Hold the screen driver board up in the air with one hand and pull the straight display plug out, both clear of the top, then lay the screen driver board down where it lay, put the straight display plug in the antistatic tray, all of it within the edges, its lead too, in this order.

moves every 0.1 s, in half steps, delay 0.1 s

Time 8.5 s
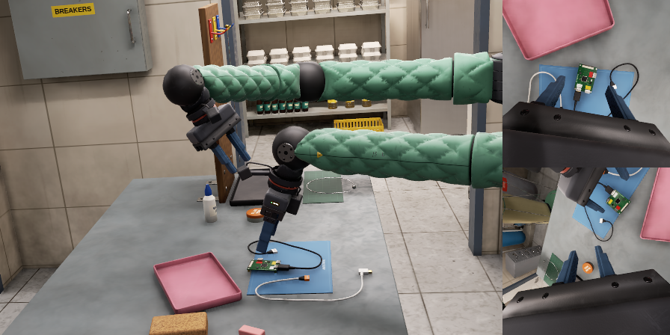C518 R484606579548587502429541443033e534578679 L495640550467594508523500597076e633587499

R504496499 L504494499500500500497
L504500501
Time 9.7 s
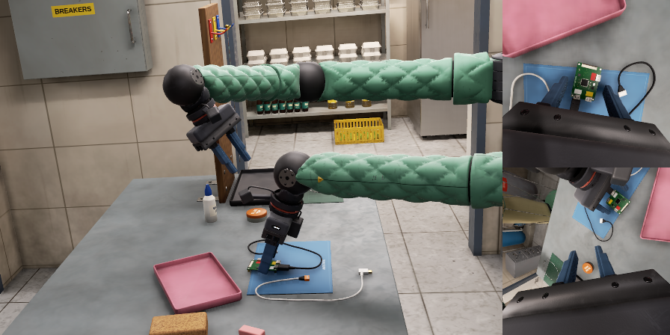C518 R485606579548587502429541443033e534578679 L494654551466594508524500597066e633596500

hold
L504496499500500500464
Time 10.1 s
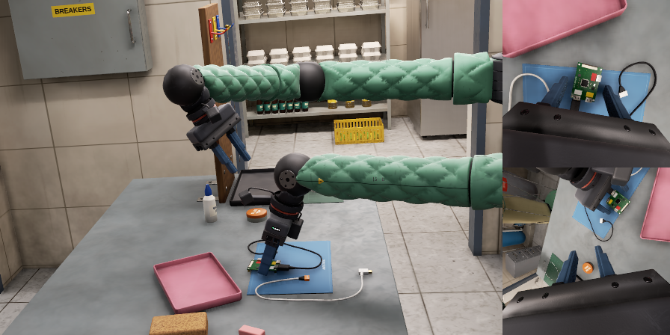C518 R485606579548587502429541443033e534578679 L494654551466594508524500597055e633596500

hold
hold
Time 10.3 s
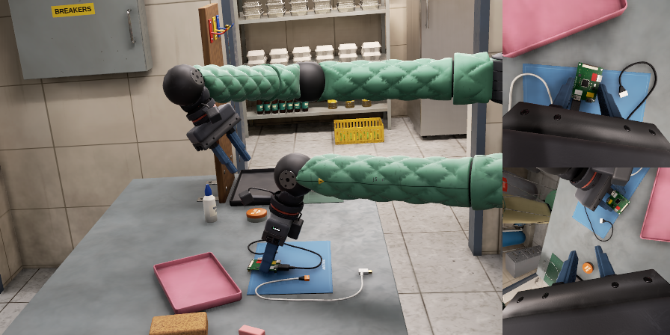C518 R485606579548587502429541443033e534578679 L494654550466594508524500597044e633596500

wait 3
L502496502
hold
hold
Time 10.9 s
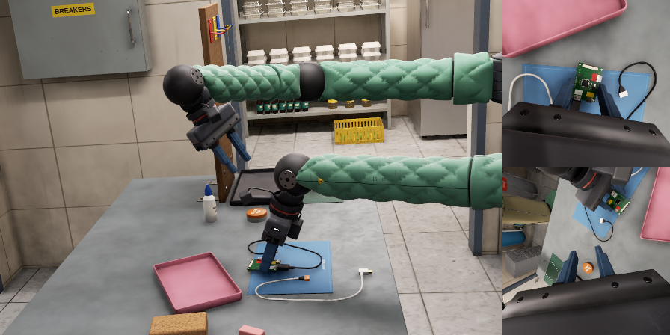C518 R485606579548587502429541443033e534578679 L494654551466594508524500597044e633596501

hold
R506496497e498498484 L504488501
R509494493e495490479 L504478501
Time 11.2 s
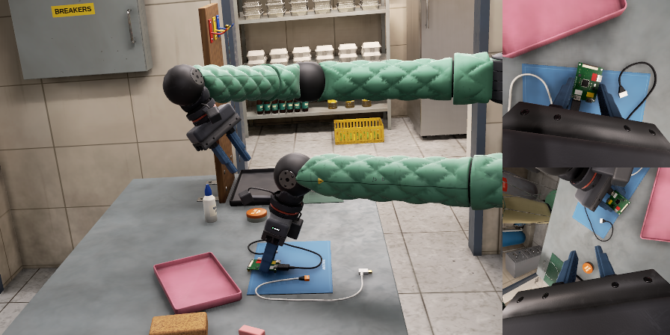C518 R485606579548587502429541443033e534578679 L494654551466594508524500597044e632596501

R514492488e495490477 L504468501497506505500
R518492483e494494475 L507462505491510509500
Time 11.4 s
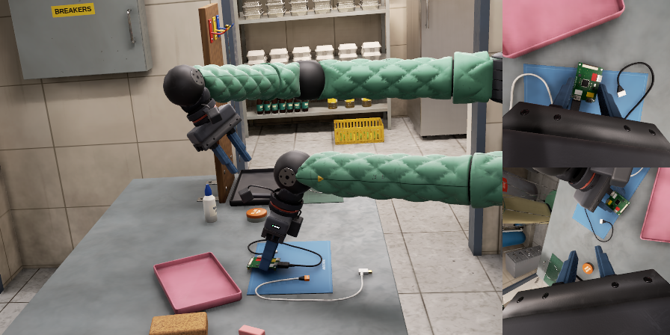C518 R485606579548587502429541443033e534576679 L494652551466594508524500597044e633595500

R519492477e494498471 L511462508486518514500
R521492475 L514466512480524517500e503482493
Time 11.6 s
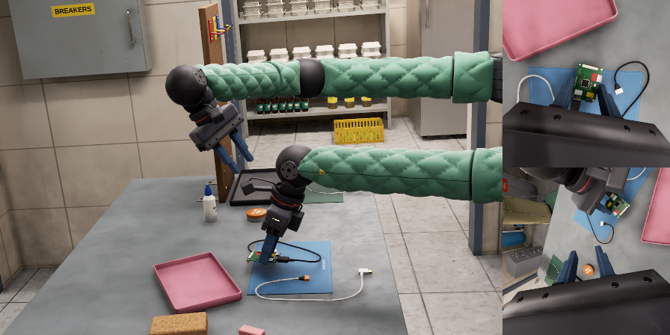C518 R487606577548587502429541443033e534575678 L495648551463593507527504596044e633593499

R521492475 L514470514477528520500e505478491
R521490477 L515472516473528522500
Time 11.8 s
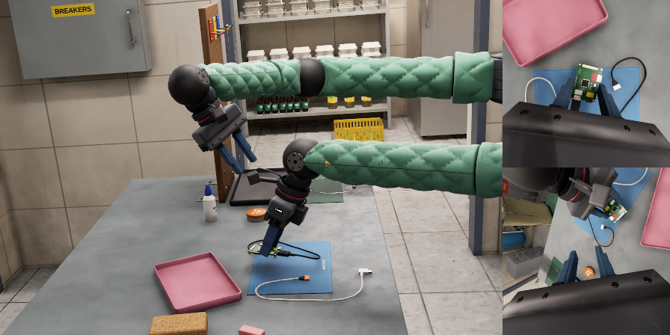C518 R488605574548588502429541443033e534574677 L496645553457590504535513593044e635590496

R521494477 L516472516471528522500
R521492475 L517470518471528521500
